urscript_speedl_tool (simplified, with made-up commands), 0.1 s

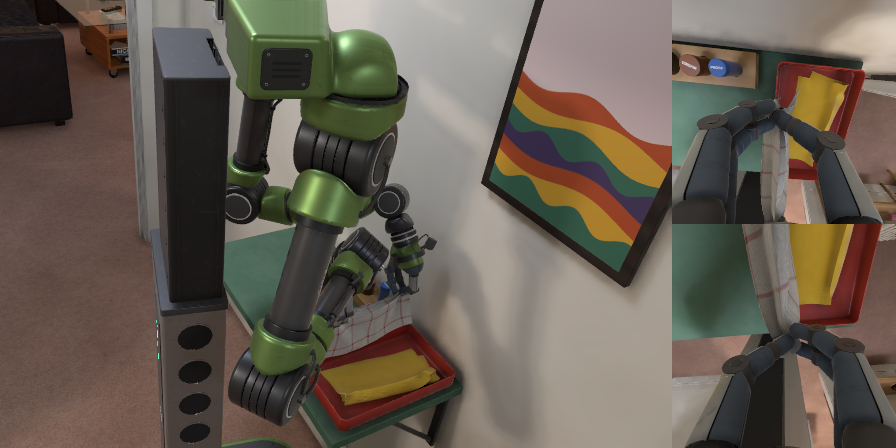R 106 927 1022, 0 100 0, 52 0 -85, 0, tips 0 3 142, 12 15 146, -12 18 144. L 278 928 1127, 12 99 9, 53 1 -85, 0, tips 0 -4 142, 12 -17 144, -12 -17 146. Base. Camera 1929, 7 56 83, 99 -13 0

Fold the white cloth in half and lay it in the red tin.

right: speedl(in_tool([0.000, 0.000, 0.000, 0.00, 0.00, 0.00]), a=5)
right: rq_move(255)
right: set_thumb([0.000, 0.000, 0.000])
right: set_index([0.000, 0.000, 0.000])
right: set_middle([0.000, 0.000, 0.000])
left: speedl(in_tool([0.000, 0.000, 0.000, 0.00, 0.00, 0.00]), a=5)
left: rq_move(255)
left: set_thumb([0.000, 0.000, 0.000])
left: set_index([0.000, 0.000, 0.000])
left: set_middle([0.000, 0.000, 0.000])
set_base([0.000, 0.000, 0.00])
